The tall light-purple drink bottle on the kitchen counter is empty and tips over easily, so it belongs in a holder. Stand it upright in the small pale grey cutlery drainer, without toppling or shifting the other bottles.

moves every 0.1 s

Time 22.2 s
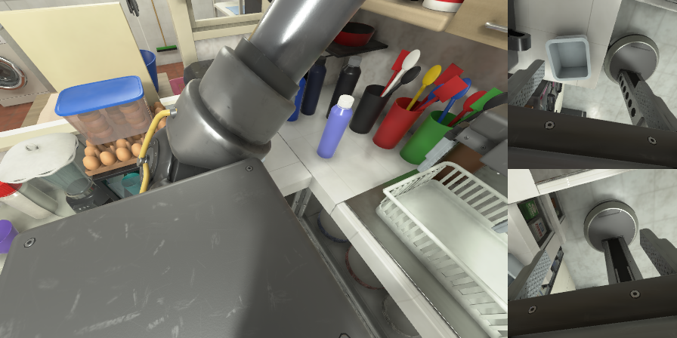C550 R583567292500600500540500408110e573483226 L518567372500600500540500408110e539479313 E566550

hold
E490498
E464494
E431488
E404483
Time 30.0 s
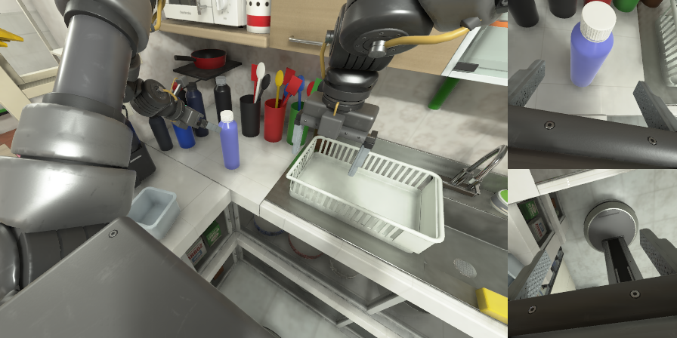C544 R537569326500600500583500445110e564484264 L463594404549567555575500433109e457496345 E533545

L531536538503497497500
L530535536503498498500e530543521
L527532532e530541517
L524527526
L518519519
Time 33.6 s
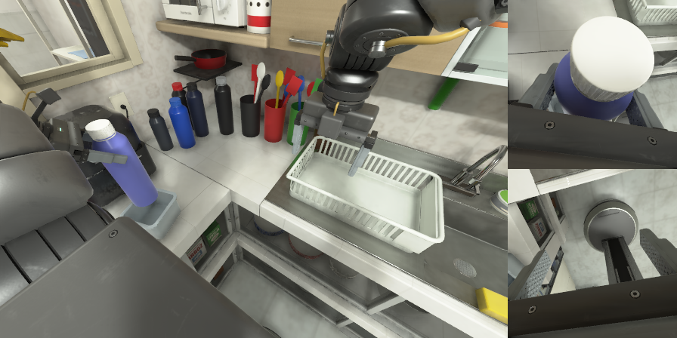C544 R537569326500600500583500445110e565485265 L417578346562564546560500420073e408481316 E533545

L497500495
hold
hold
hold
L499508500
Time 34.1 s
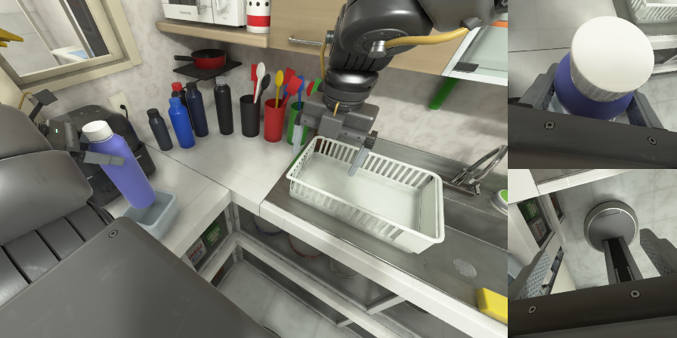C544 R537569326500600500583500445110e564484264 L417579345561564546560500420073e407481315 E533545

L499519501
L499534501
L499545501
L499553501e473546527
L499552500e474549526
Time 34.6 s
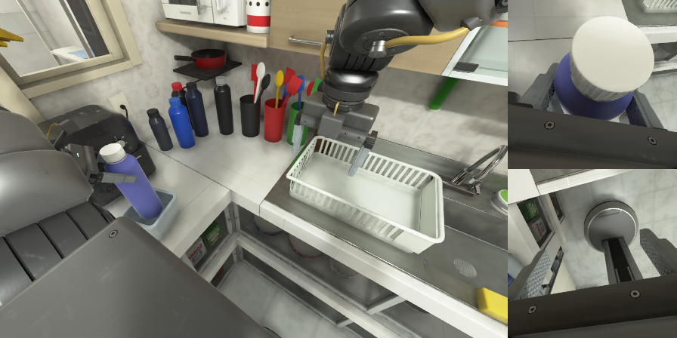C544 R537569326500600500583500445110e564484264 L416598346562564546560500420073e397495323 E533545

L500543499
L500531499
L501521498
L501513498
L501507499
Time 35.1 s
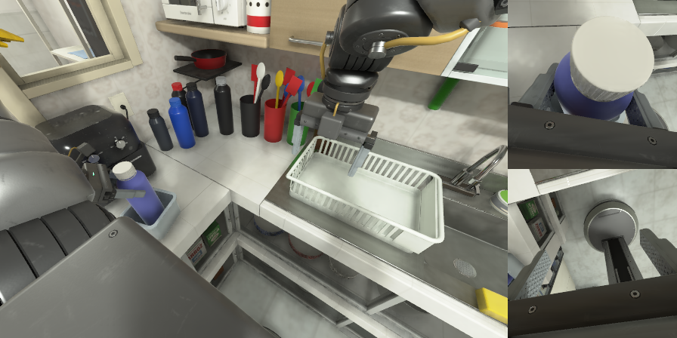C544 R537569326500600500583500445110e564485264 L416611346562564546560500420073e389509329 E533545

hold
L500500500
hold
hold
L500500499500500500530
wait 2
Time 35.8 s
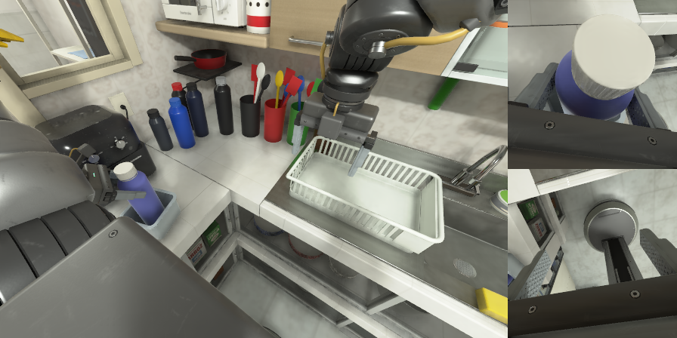C544 R537569326500600500583500445110e564485264 L416611346562564546560500420086e389510329 E533545

hold
hold
hold
L499495500
L498486498
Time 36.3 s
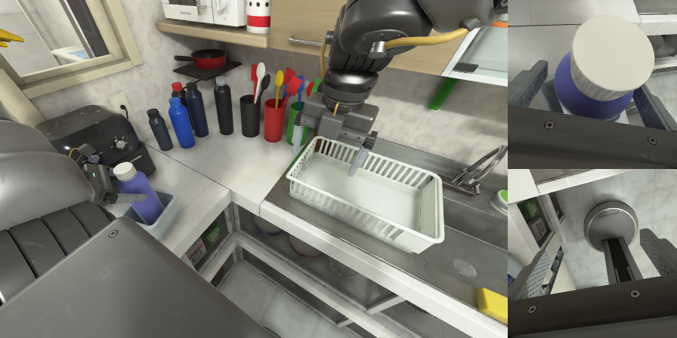C544 R537569326500600500583500445110e564485264 L416611346562564546560500420103e389509329 E533545

L496473496
L494459495
L492449493
L491443492e526456479
L491442492e523453467
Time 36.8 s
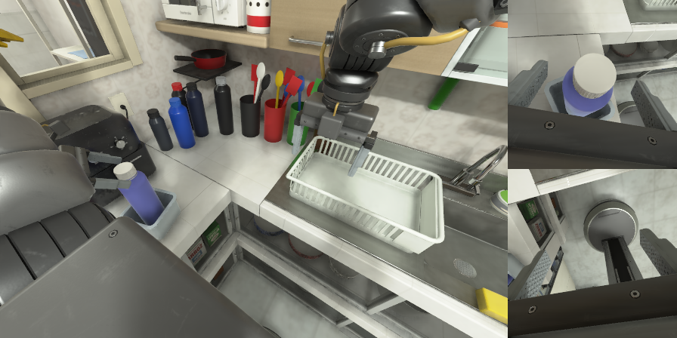C544 R537569326500600500583500445110e564485264 L413592343561564546560500420103e399494324 E533545

L491443493e521454459
L492451494e518464466
L493463495e515478479
L496477497e510489491
hold
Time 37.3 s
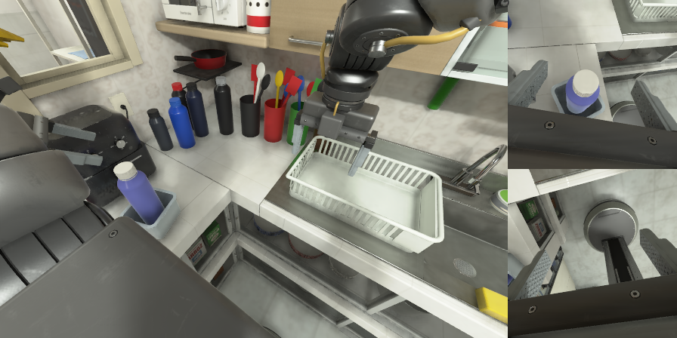C544 R537569326500600500583500445110e564484265 L409570341561564546560500420103e407479311 E533545

hold
hold
hold
hold
hold
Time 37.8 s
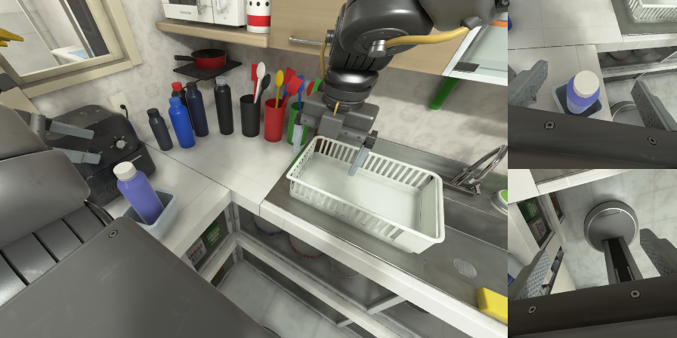C544 R537569326500600500583500445110e564484264 L409570340562564546560500420103e407478311 E533545

hold
hold
hold
hold
hold
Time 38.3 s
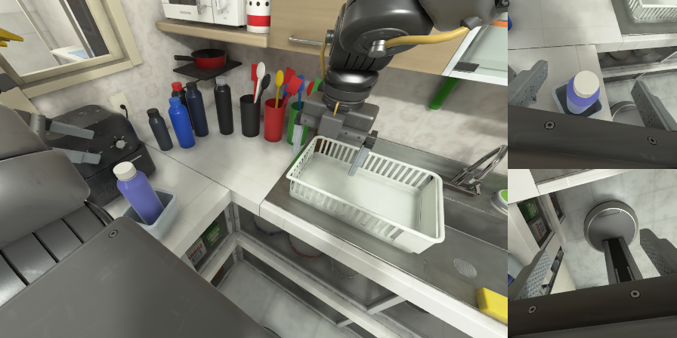C544 R537569326500600500583500445110e564484264 L409570340562564546560500420103e407478311 E533545

hold
hold
hold
hold
hold
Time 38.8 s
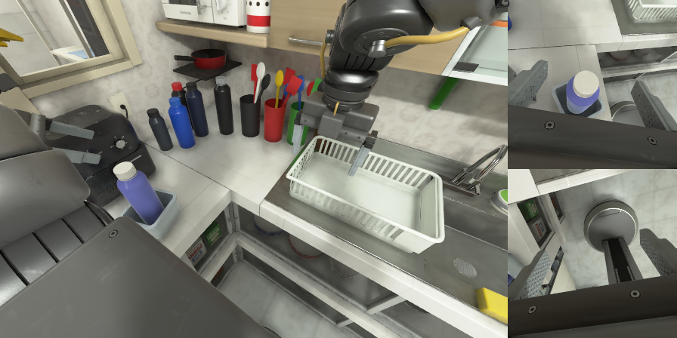C544 R537569326500600500583500445110e564484264 L409570340561564546560500420103e407478311 E533545

done
